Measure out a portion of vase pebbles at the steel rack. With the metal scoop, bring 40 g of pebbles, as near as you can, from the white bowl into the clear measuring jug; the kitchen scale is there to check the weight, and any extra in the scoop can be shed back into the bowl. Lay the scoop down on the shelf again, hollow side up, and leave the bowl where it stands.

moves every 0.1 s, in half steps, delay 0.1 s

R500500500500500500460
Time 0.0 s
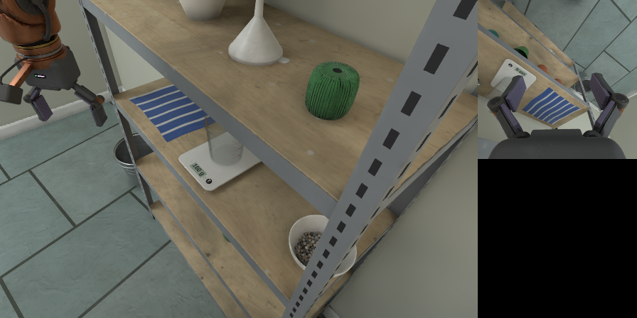C547 R424592357500600500401500511096e394532308

R504500501502502500460
R508504500504504499460
R518510498506508501460
R528516495511512502460
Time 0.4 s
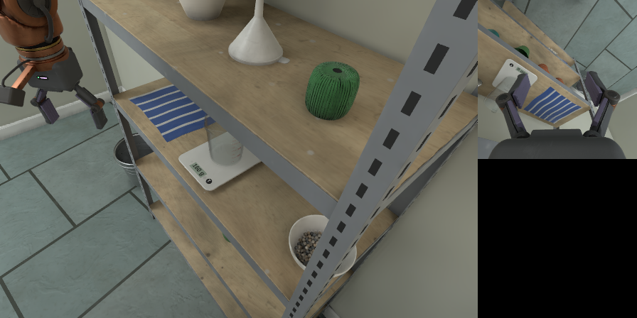C547 R426593357500600502401500514076e395532306

R539524493515518501460
R550530492521524501460
R557532490523528501467
R561536489523530501500
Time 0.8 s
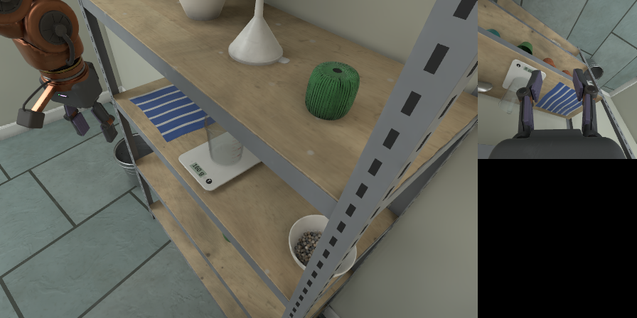C547 R437600355501598517405495532035e401533298

R564536491525530500500
R566536490525530500500
R564534491525530500500
R562534491525530500500
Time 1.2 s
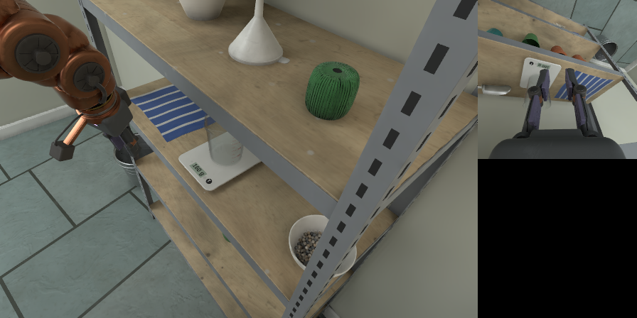C547 R451608354504594533414486550025e409537289

R563536489524530498500
R563534489524530498500
R563536489525530500500
R566534490527530500500
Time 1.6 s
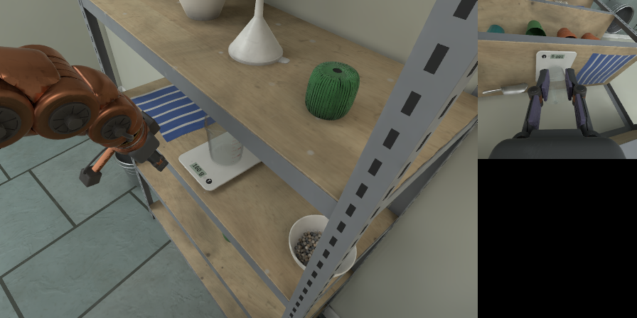C547 R462614352512588546425478562025e416542281

R564536491525530500500
R563536489525530500500
R565536489525530500500
R563536489525530500500
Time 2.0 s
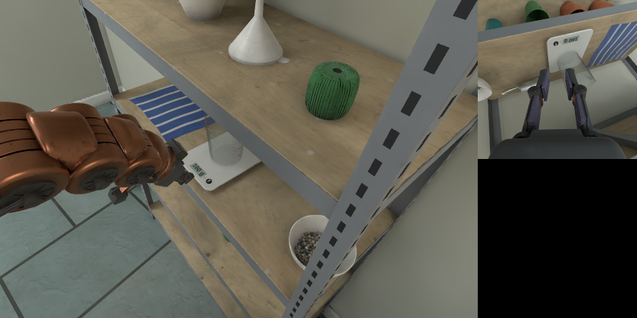C547 R477623350523578558442463572025e423549274

R565532495523530501500
R569528498521532501500
R574526501519532504500
R575524505520532507500
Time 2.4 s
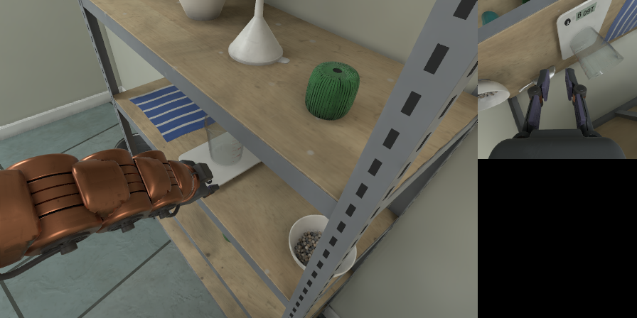C547 R492629349534570563459451577025e431556272

R580520510520534507500
R581518511518534508500
R581518513516534508500
R581520513516534508500
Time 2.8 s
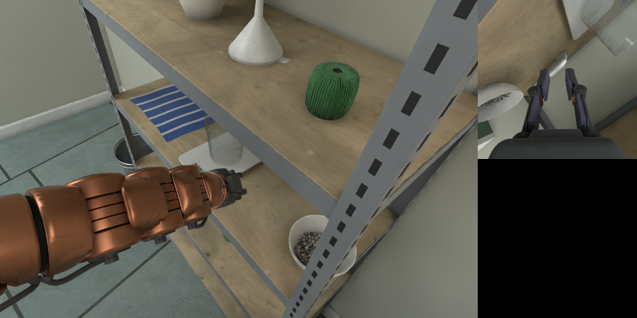C547 R507632351542565563479440577025e440563277

R581518513518534508500
R581518511519534510500
R581518513519534510500
R581518513518534508500
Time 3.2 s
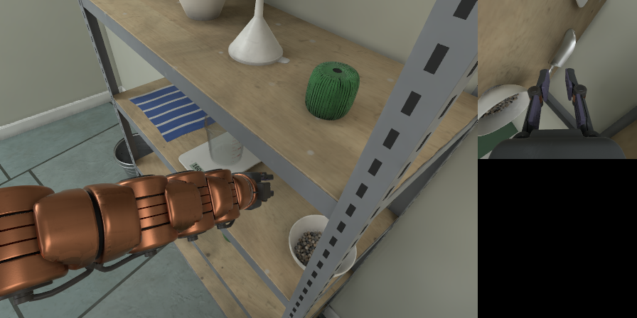C547 R526636355553561559505428570025e448570285

R581520513516534508500
R579518512516534508500
R583518511518534508500
R583518511518534508500
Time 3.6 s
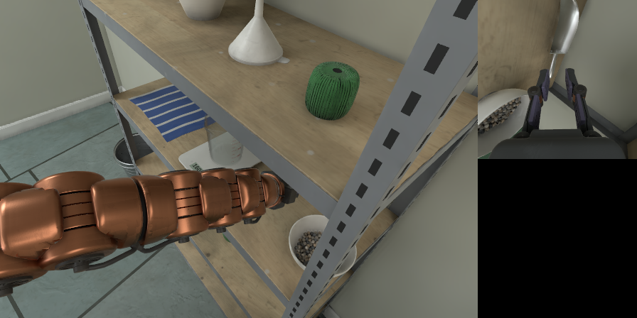C547 R543640357561559553526422557025e456577295

R577520512516532508500
R567524515513528511500
R556528519510522514500
R541538523507514519500
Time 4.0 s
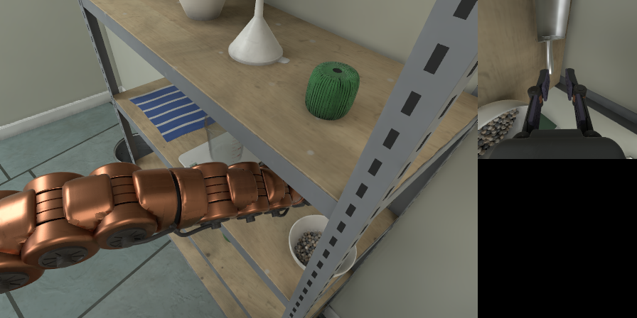C547 R557646361564562546543422545025e464586306

R524538525503508520500
R511538522498502519500
R504528518499498515500
R500522510498498511500
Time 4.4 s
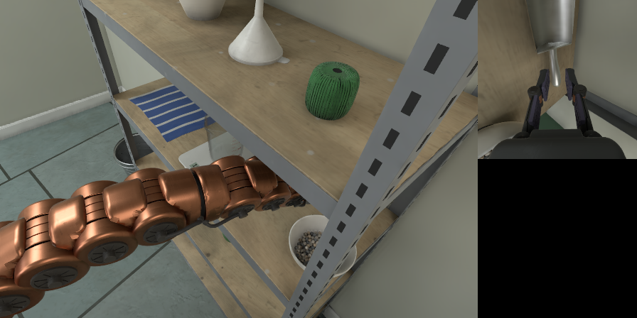C547 R559652364556569545553428545025e471595311

R499510504
R499504502500498502500
hold
hold
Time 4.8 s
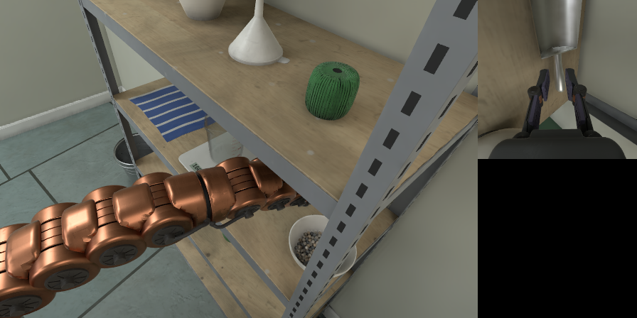C547 R559654365554571545554429545025e472597311

hold
R499504504
R501508512
R503514522500498500500
R508518527
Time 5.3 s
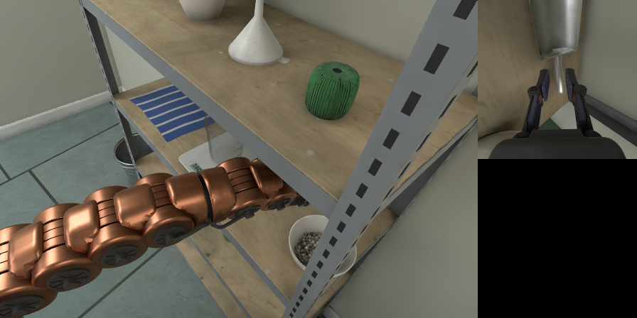C547 R559655367554571545554430546025e472599313

R510518524500498500500
R510516518
R509510510
R505510505
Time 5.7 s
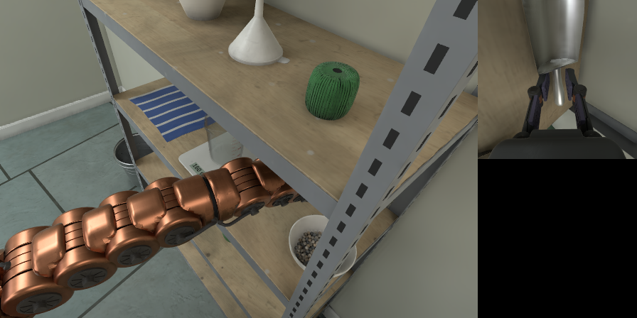C547 R562659371553571546554430546025e475606316

R500504502
R500500502
hold
R500500500500500500475
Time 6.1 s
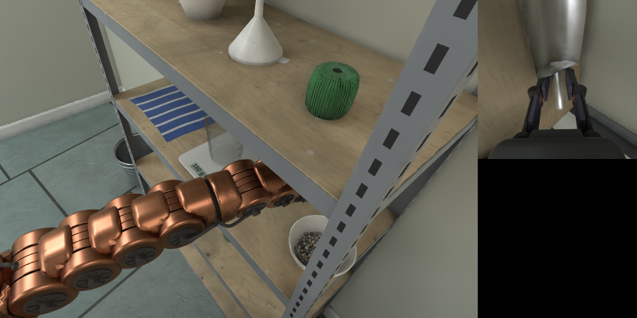C547 R562659372553571546554430546025e475607316

hold
hold
hold
hold
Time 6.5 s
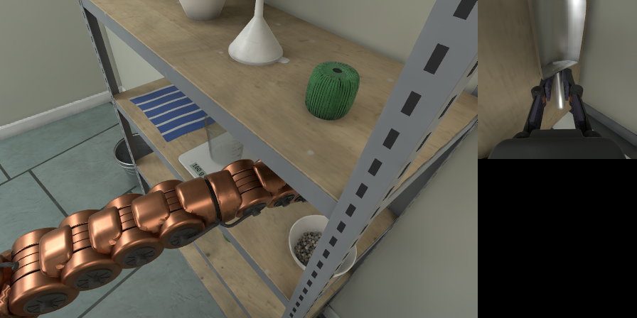C547 R562659372554571546554429546016e475607316

hold
hold
hold
hold
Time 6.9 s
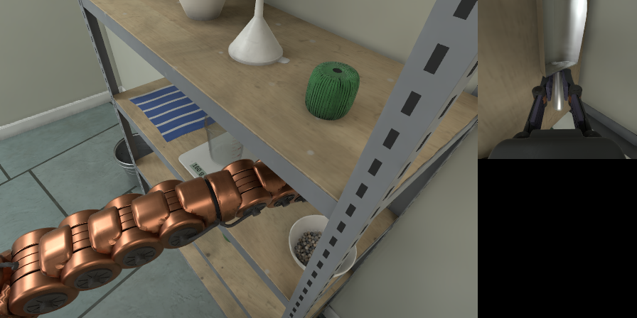C547 R562659372554571546554429546015e475607316

hold
R500496500
R498490499
R489476496503502495500
R480466493504504491500
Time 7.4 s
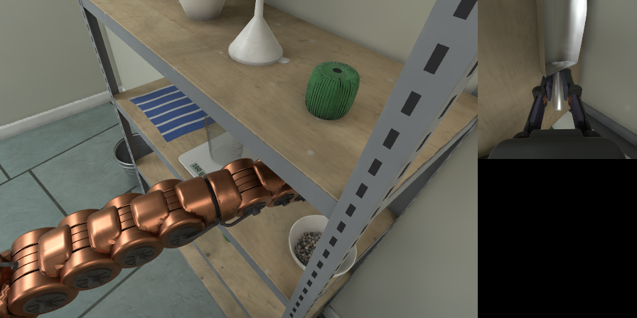C547 R561656371556569546552428545015e474604315

R471468489503506487500
R468472487503506487500
R466476486503506487500
R465476484505506485500
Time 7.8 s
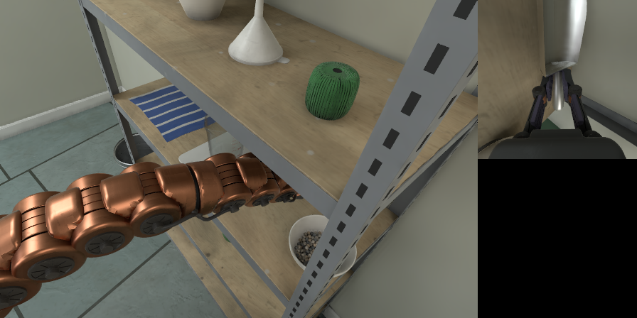C547 R554651368564561546546421540015e465591313

R459474483506508482500
R450476481506510480500
R446472480505512478500
R441474475505514478500
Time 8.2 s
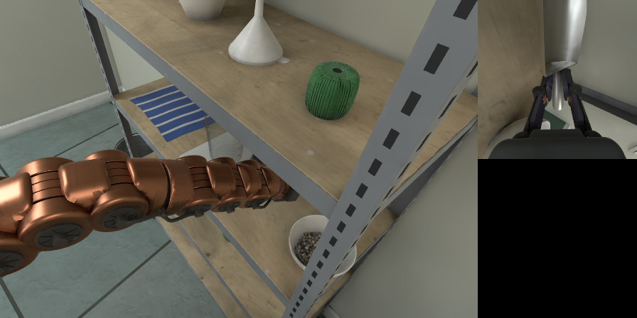C547 R544646365575550544537414534015e454582310

R437474470506516480500e434468501
R439480461505522486500
R444490456501528498500
R453496452499530506500
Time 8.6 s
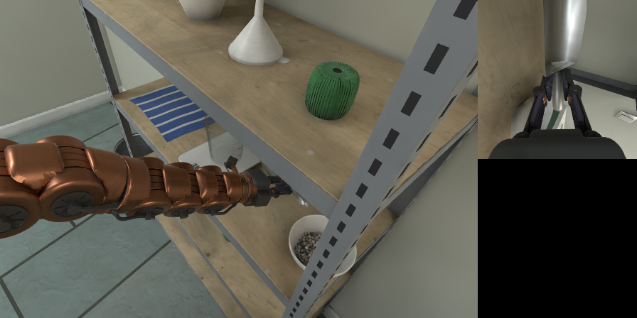C547 R531642357585541534533409526015e439576312

R458498454500532510500
R464502459499530513500e430492552
R468502469501526512500e445492536
R471498474503524512500e468484514
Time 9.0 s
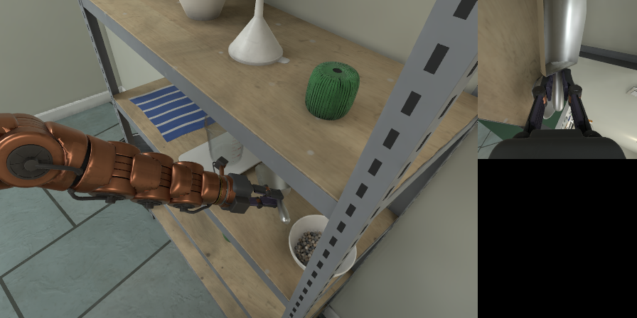C547 R522641347587548515545413517015e426573320

R469508473503524512500e492480494
R466522469501526514500
R470540470503526512500
R477552475504524509500
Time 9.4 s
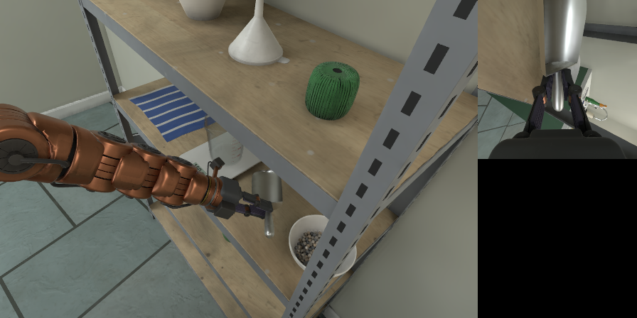C547 R516647340584555500555417506015e425570319

R485556481504520509500
R488554484504516507500
R493544487505510505500
R495532495502506501500
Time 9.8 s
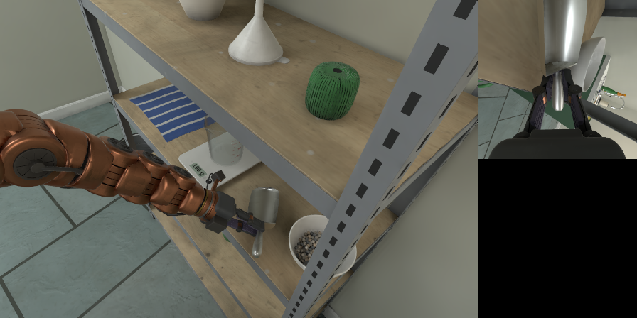C547 R513657337581559494559419498015e428575321

R497520497
R498512500500502502510
R500506500502500501509
hold
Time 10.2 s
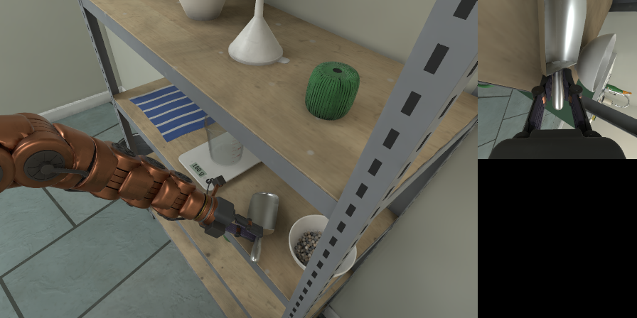C547 R513660336580559493559419497022e428576322

hold
R500500500
hold
hold
